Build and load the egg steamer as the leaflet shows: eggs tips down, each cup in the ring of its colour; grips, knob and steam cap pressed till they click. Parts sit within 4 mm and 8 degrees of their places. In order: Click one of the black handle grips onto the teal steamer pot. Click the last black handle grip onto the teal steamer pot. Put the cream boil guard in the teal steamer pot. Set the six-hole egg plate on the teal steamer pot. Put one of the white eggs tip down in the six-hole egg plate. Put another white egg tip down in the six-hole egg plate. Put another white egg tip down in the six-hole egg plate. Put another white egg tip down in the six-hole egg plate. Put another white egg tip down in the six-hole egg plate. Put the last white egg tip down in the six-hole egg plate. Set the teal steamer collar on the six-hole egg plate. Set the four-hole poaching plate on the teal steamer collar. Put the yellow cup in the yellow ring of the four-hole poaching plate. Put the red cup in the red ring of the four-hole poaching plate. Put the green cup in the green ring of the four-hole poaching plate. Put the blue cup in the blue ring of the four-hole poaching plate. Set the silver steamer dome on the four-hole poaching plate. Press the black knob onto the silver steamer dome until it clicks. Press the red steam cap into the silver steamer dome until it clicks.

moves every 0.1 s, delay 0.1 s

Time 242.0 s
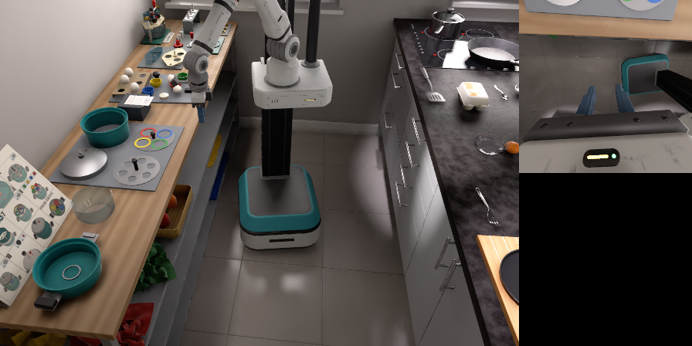C541 R443730586500600500497500600034e489613643

R499500502 B548512551
B546514547
B542514546
B539515539
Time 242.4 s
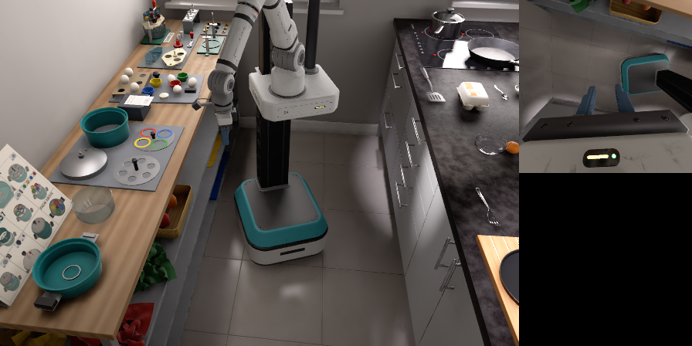C541 R466730553499600500479500598034e501613617

B536517532
R501500500 B531517528
B527518523
B521519514
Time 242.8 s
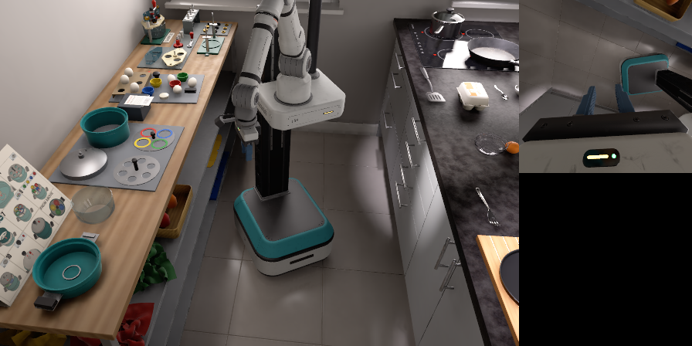C541 R485730533499600500467500594034e512613601

B515519506
B509520498
R498499502
hold
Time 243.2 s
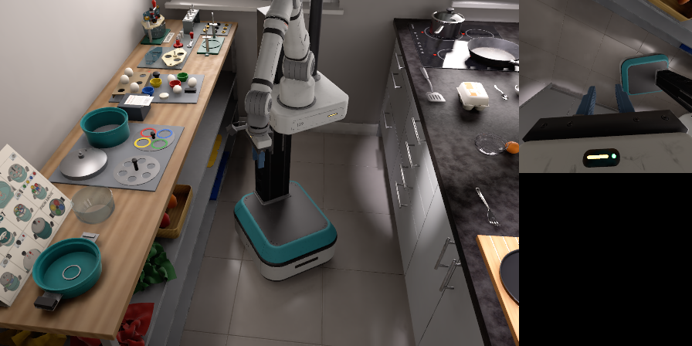C541 R493730525499600500463500593034e517613594

hold
hold
B500500500
B501500497
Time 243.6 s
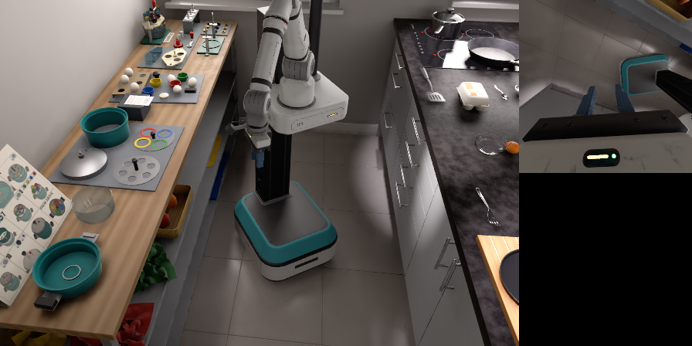C541 R492730526500600500463500593034e516613595

B504500493
B506500485
B507500476
R499500501 B508499467
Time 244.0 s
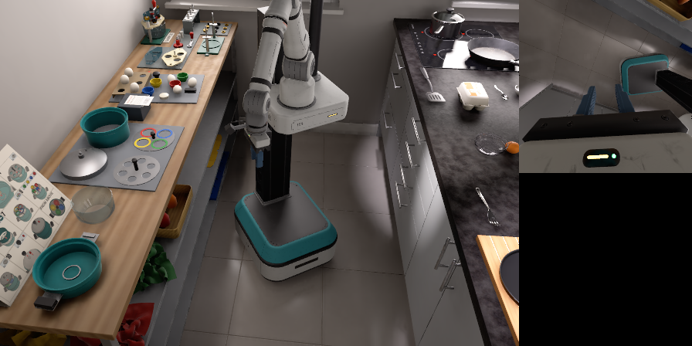C541 R491730525500600500464500593034e516613594

B509499458
B510499451
B512498444
R499500500 B514498436
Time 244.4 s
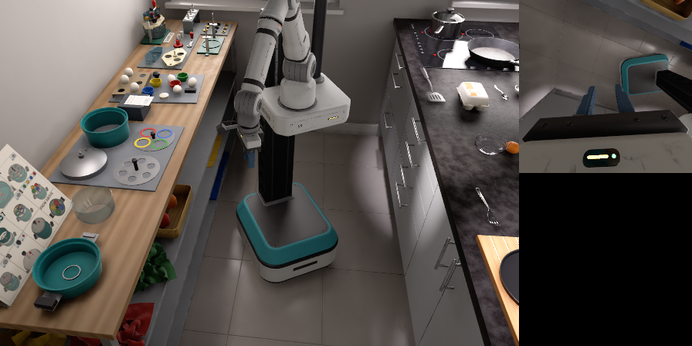C541 R484730525500600500470500596034e514613592

B515497429
B515496423
R500499501 B516495418
B519493415
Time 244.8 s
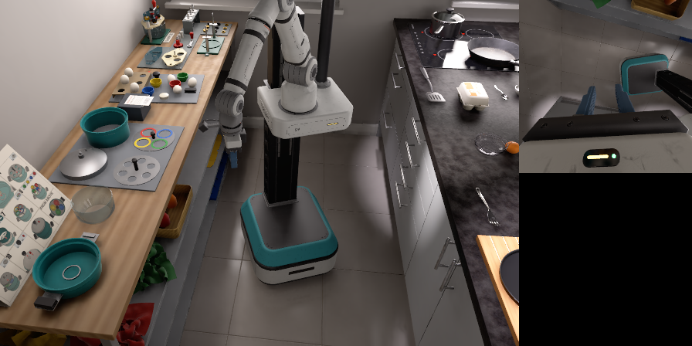C541 R469730527500600500484500599034e508614589

B520493412
B519493410
R501498503 B521490410
B523486416
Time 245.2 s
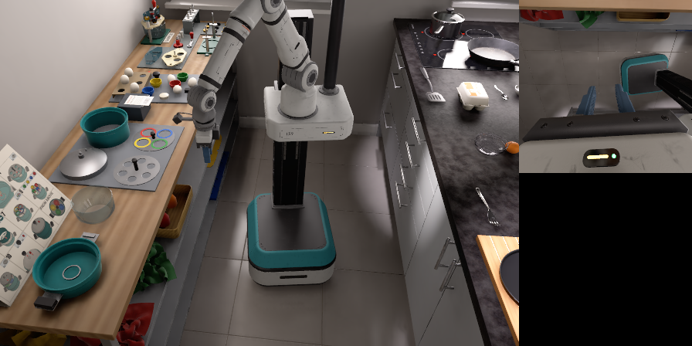C541 R447730536500600500506500600034e498614588

B521489419
B519490418
B522484424
B523483421
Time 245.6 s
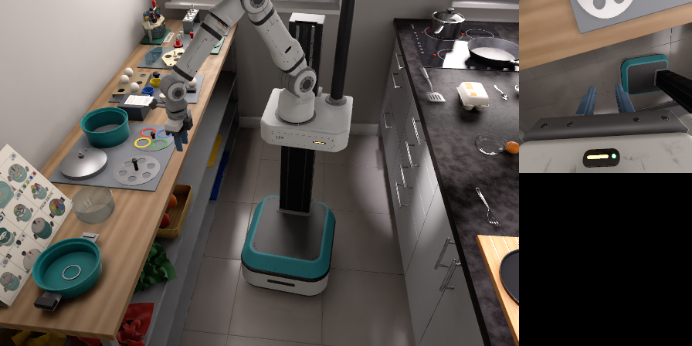C541 R422729553499600500533501594034e482613587

B521486417
B523482416
B526477421
B525480416
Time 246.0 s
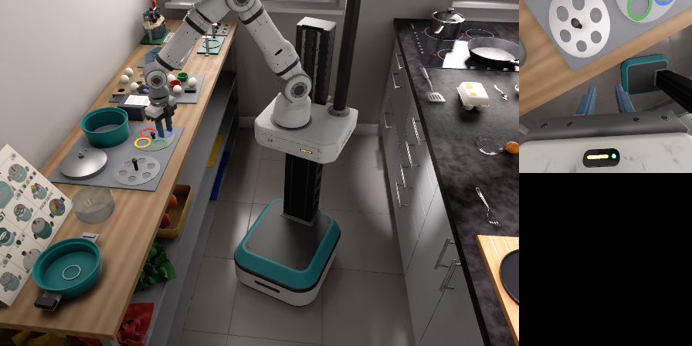C541 R406729570499600500554501584034e474613590

B525481412
B530474420
B530474420
B527479421
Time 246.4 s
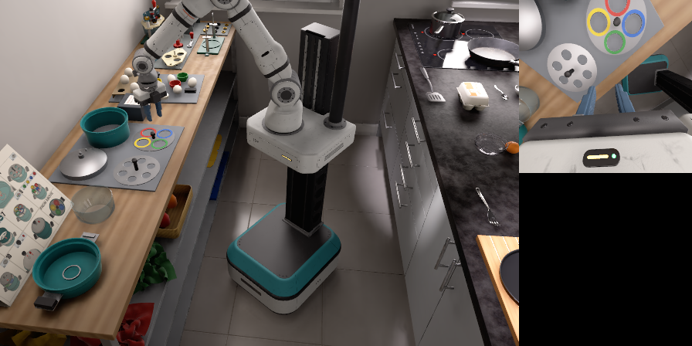C541 R390729596499600500574501567034e462613597

B528476420
B528471426
B524474423
B522475420
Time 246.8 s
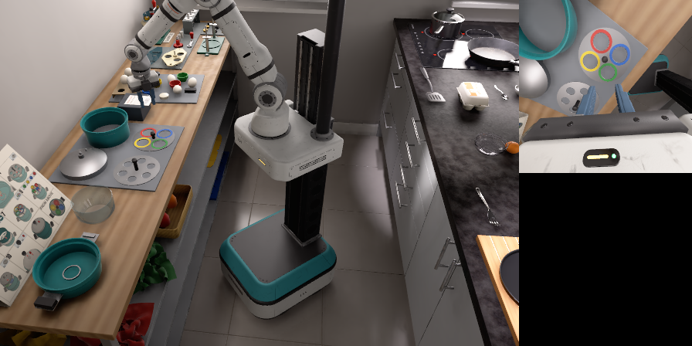C541 R380731623501600500590499544034e451614605

R506495498 B524469431
B522467431
B518471433
B519468436
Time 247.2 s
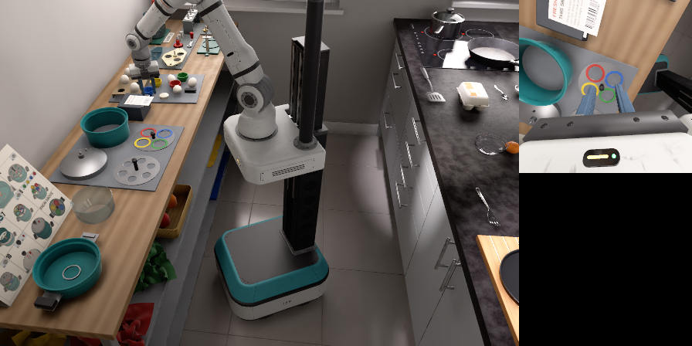C541 R379732645501600500597499526034e446614611

B519463446
B515466446
B513466447
B513462457
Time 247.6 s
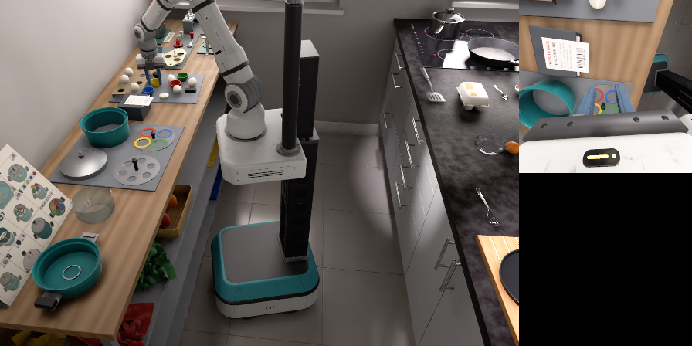C541 R383731665501600500600499506034e441614619

B511461460
R498502502 B509462462
B508460467
B507458475
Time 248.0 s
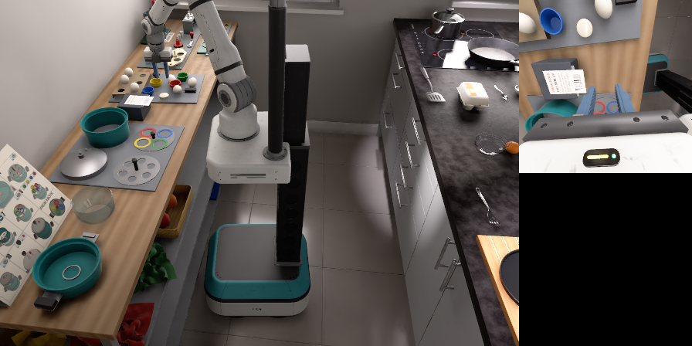C541 R388730678500600500600500491034e439614625

B504459479
B502458484
R501498498 B501457493
B500456499
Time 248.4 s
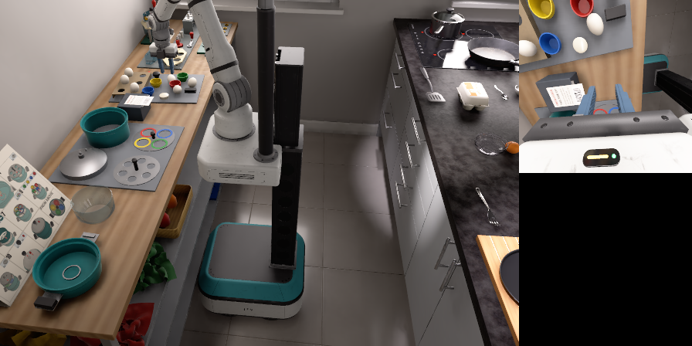C541 R392730686500600500598500482034e437614629

hold
R501499499
hold
hold
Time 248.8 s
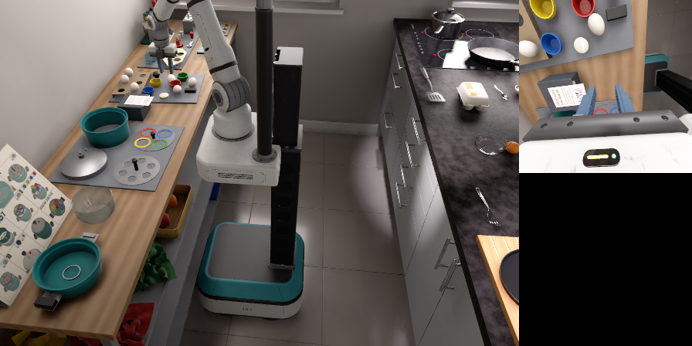C541 R391730686500600500599500483034e437614629

hold
R500499501500500500530 B500500500
R503496506
R507495514500499500500
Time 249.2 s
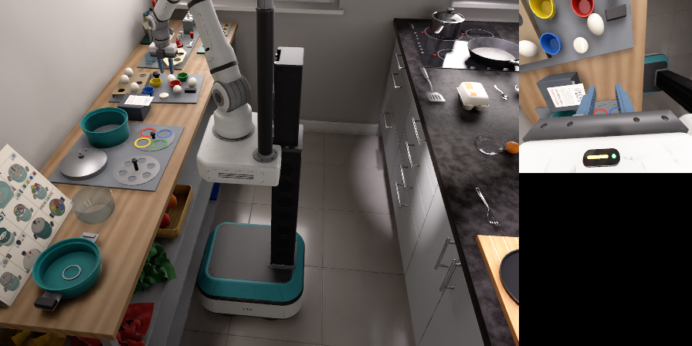C541 R391730686500600500599500483039e437614630

R513507524500497500500
R518524533500497500500
R519537538500496500500
R519541539500495500500
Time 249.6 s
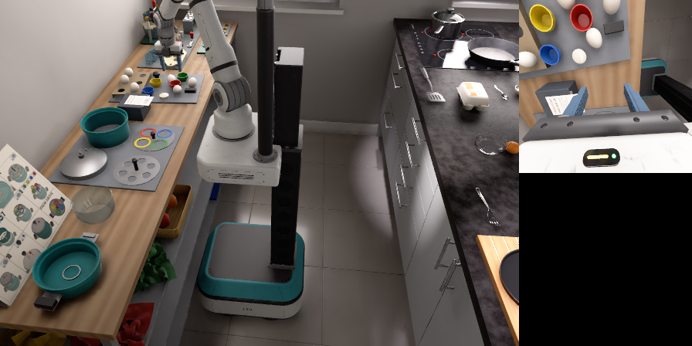C541 R396734696500600500599500486064e437617636

R519543537500496500500
R519544536500496500500
R516541532500496500500
R513535526
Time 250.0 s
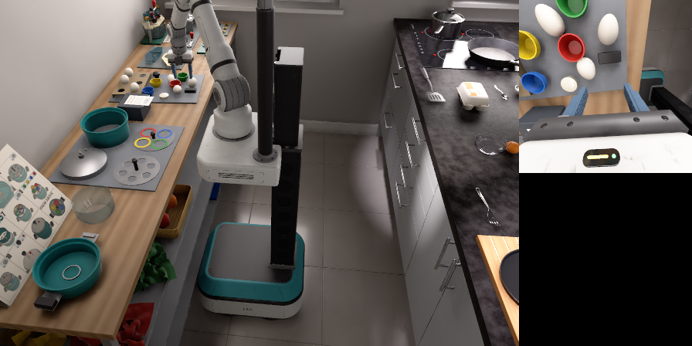C541 R406755714500600499600500494064e436633657

R509527517501499500500
R505519509501499500500
R502510504
hold
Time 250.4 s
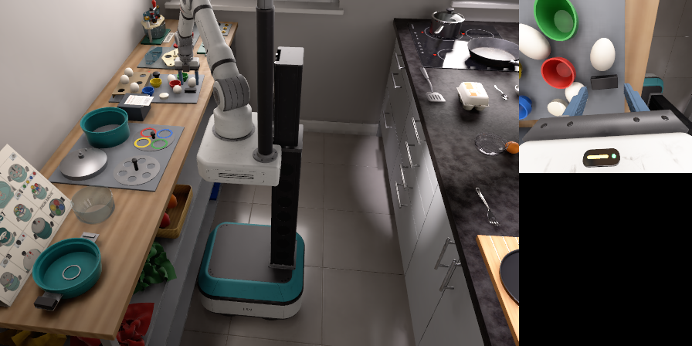C541 R409766721500600500600500495064e436640663

hold
hold
R500501500
R500503500
R500505501
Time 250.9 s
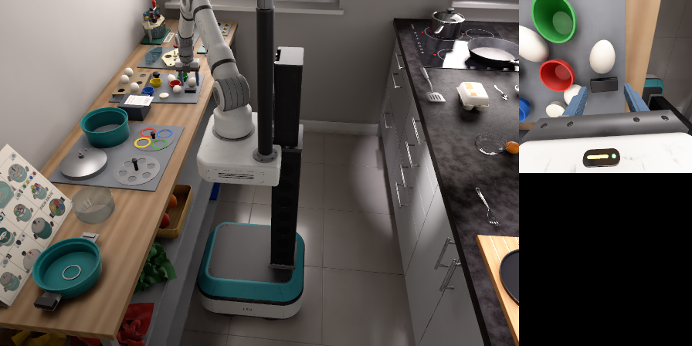C541 R409766721500600500600500495064e436640663

R500506501
R501506501
R501505501
R500505501
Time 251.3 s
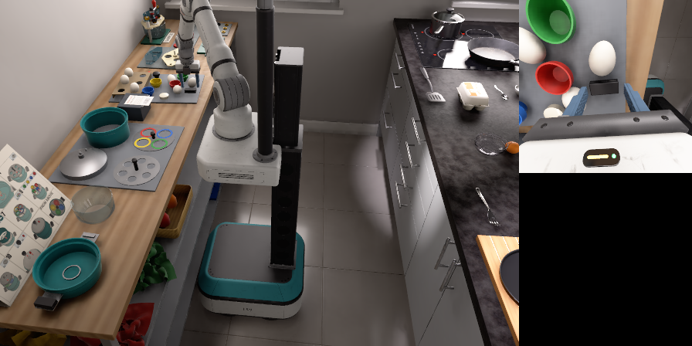C541 R409769722500600500600500495064e435642664

R500505501
R500505501
R500506500
R500506500
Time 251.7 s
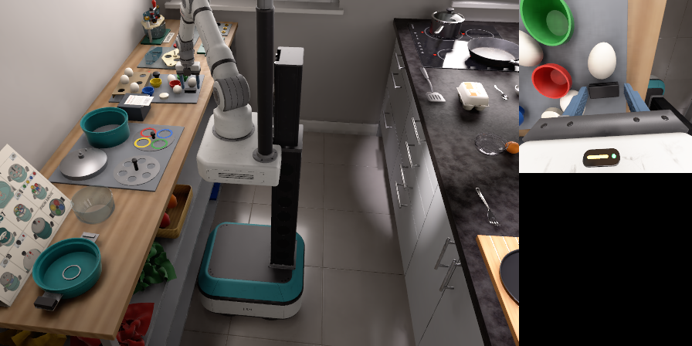C541 R409771722500600500600500495064e435644665

R500505500
R500505500
R500505500
hold
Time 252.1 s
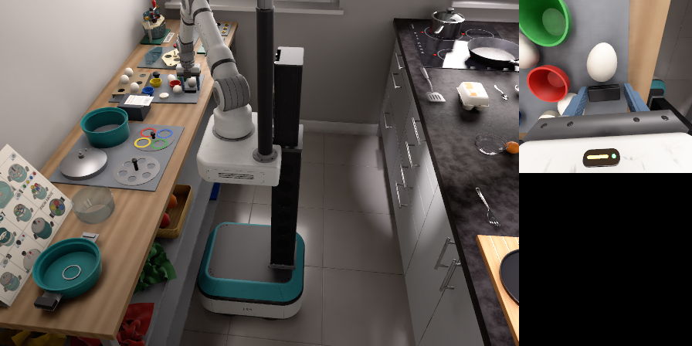C541 R409773722500600500600500495064e435645666

hold
hold
R500500499500500500460
R500500499500500500460
R500500500500500500460
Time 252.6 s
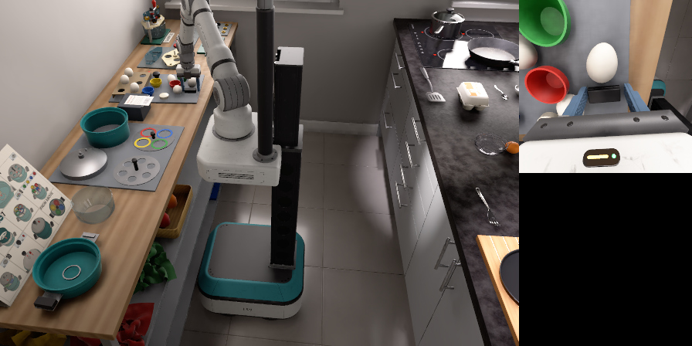C541 R409774722500600500600500495062e434645666

R500500500500500500460
R501500500500500500490
R500500500500500500490
R500500500500500500490
hold
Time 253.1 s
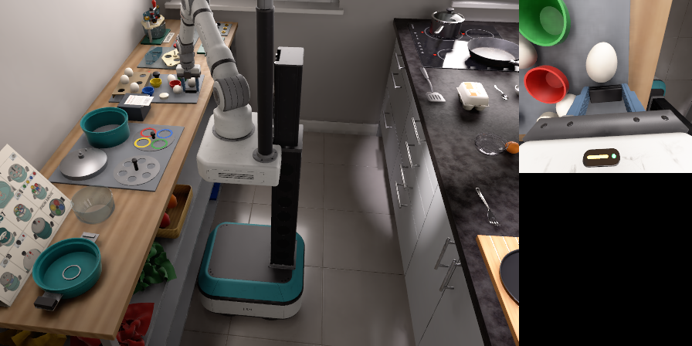C541 R409774722500600500600500495055e434645666

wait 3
R500489499
R500476496
R500463486500501500500
R500457473
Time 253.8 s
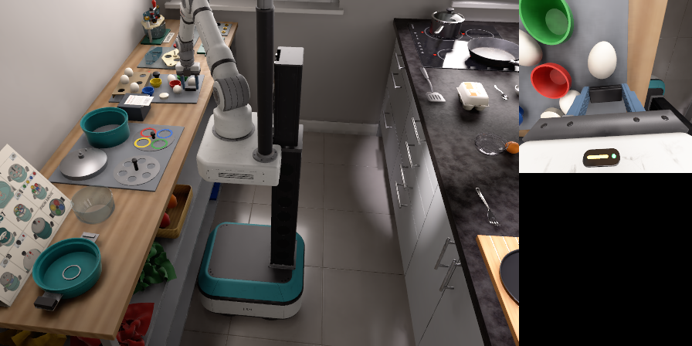C541 R409769721500600500600500495055e435642664

R498459458
R496466446
R495474440499501500500
R494479438
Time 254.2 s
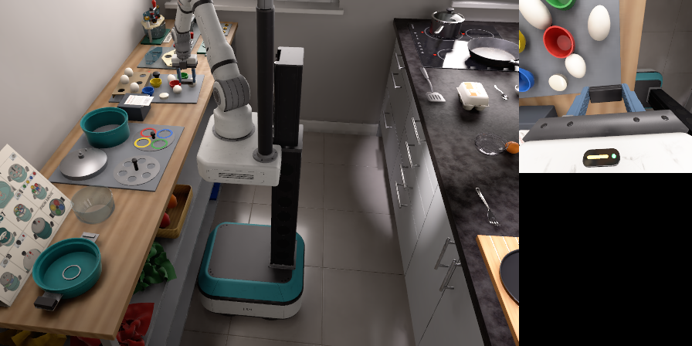C541 R408752704500600501600500495055e438625648

R493483437499501500500
R491486436500501500500
R490489435
R490491435499501500500
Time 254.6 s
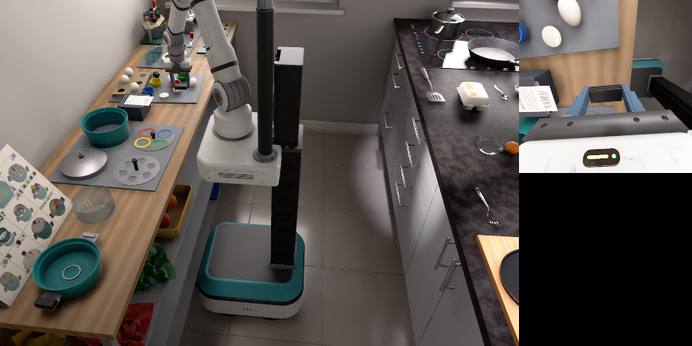C541 R405744673500600501600500493055e440611625

R489493435
R488494435499501500500
R488495435
R487496435500501500500
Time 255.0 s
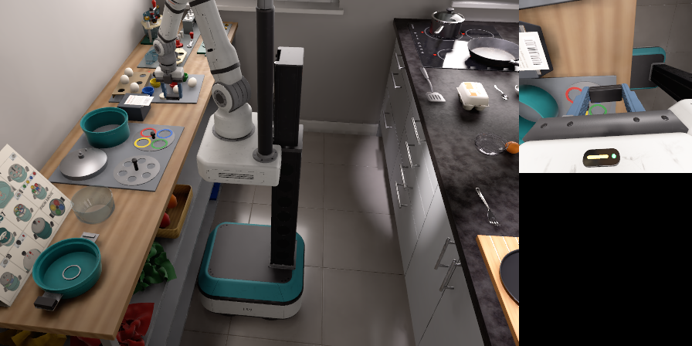C541 R400741645500600501600500491055e442605610

R487497436
R486497436499502500500
R485498435
R485499435499501501500
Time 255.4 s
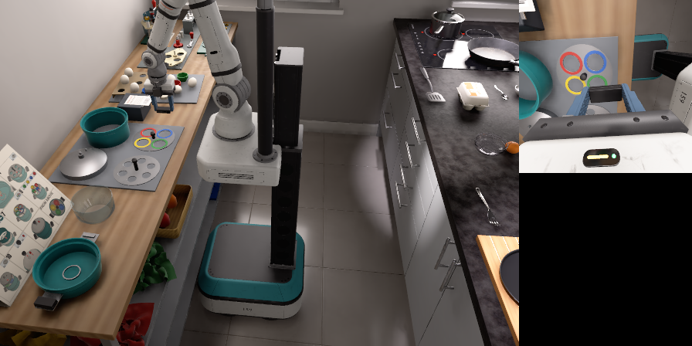C541 R395739617501600501599499489055e443603598

R485500435499501501500
R484500436
R483501436499501500500
R482501435499502500500
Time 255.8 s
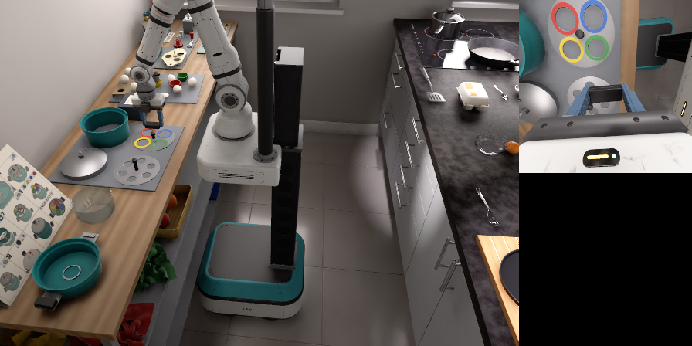C541 R388739589500600501599500488055e440604588

R482502435
R481503435499501500500
R481504435499501500500
R480504435499501500500
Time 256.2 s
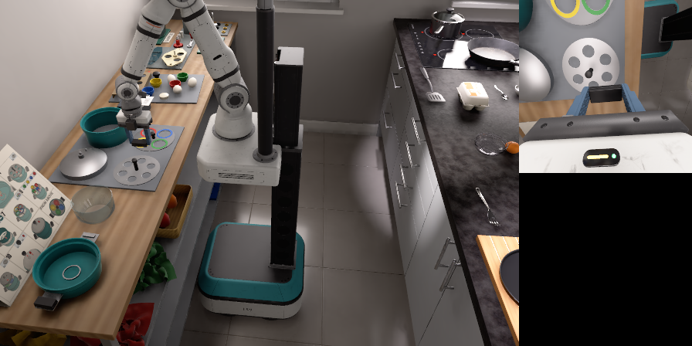C541 R382740564500600501599500486055e435606580

R480505435499501500500
R480506435499502500500
R479507436
R478507436
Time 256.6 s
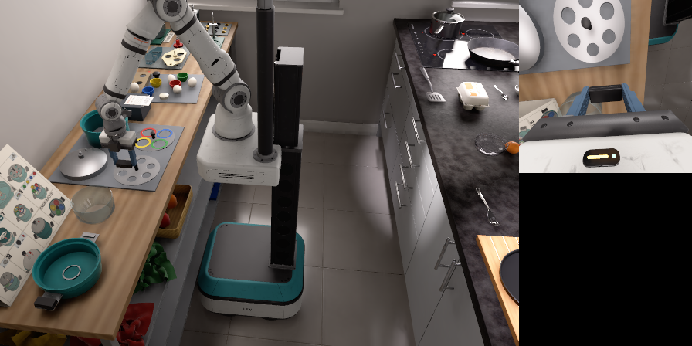C541 R373742533501600501599499484055e425615562

R477509436499501501500
R477511436
R477513437
R476516440500501500500
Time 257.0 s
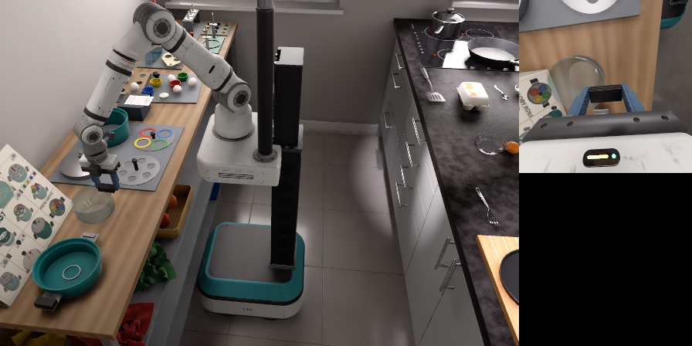C541 R364746506500600501599500483055e417626547

R477520447
R481523456
R487522471
R492520485
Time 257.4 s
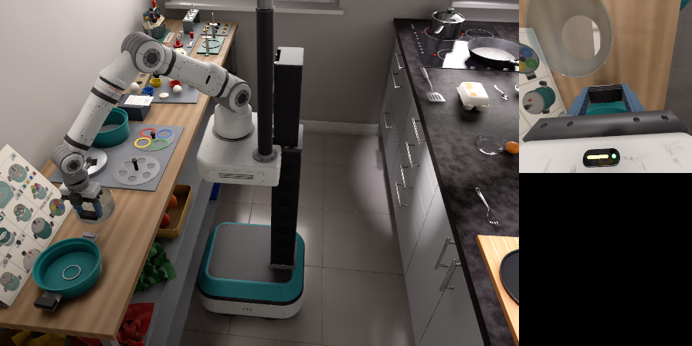C541 R356753487501600501598499482055e411638536

R496512494
hold
R500500500
hold
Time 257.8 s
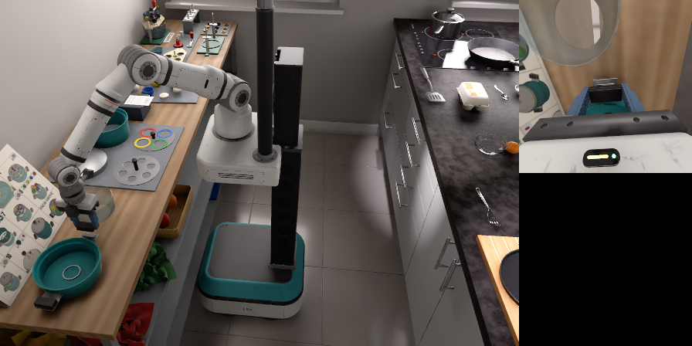C541 R354758482501600501598500482055e408644533

R500501500
R500505498499501500500
R500510497
R499514497
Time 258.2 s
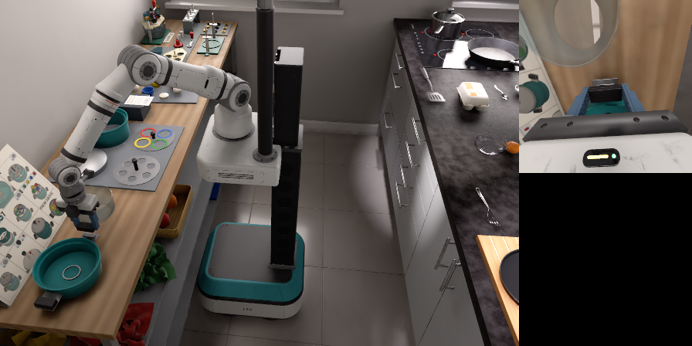C541 R354759482500600500598500482055e408644533

R499516498499500500500
R500513499
R500509500
R500505501
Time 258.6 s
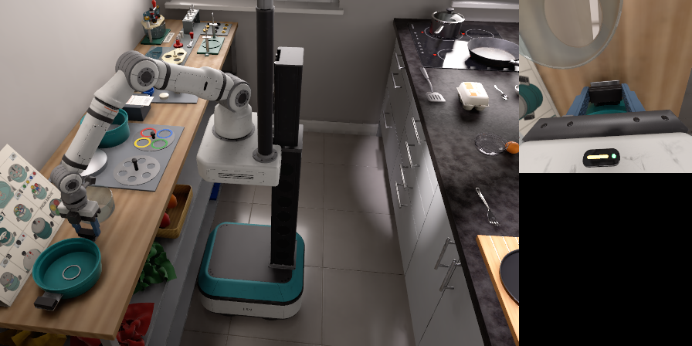C541 R354766481501600499598499482055e406648531

hold
hold
R500507500
R500510499
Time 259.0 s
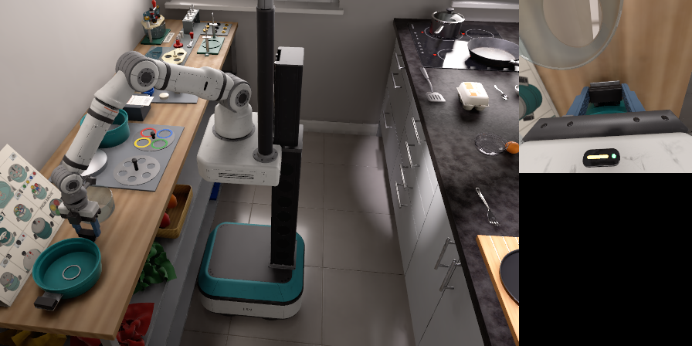C541 R354766481500600498598499482055e406648531

R500515499
R500519498
R500520498
R500519498
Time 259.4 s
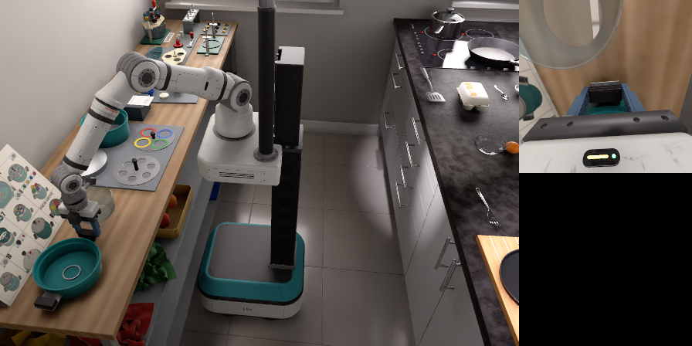C541 R354766481500600499598500482055e406649531

R500514499
R500509500
R500504500
R501501501
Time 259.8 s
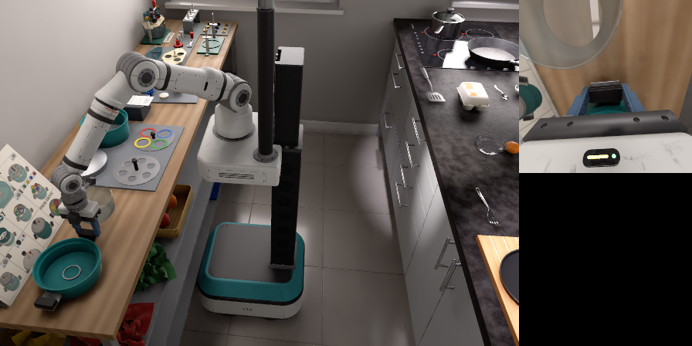C541 R354766481500600499598500482055e406648531

R501500501
hold
hold
hold
R500499500
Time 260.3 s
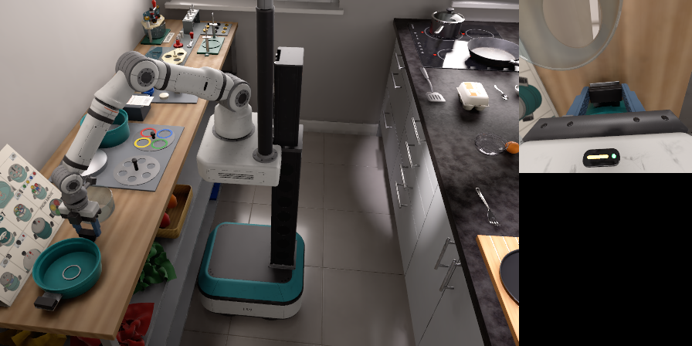C541 R354766481500600499598499482055e406648531

R500498501
hold
hold
R500502501
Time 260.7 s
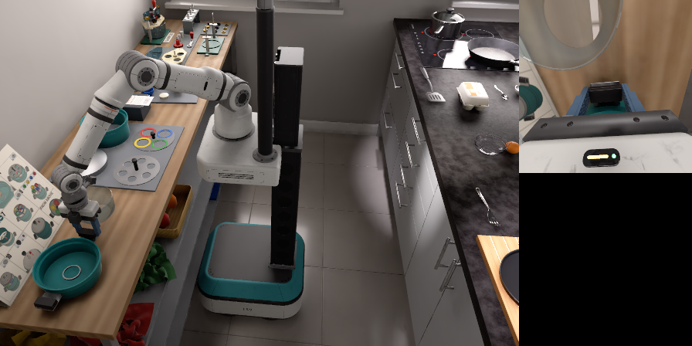C541 R354765482500600499598499482055e407648531

R500504500
R500504500
R500503500
R500502500
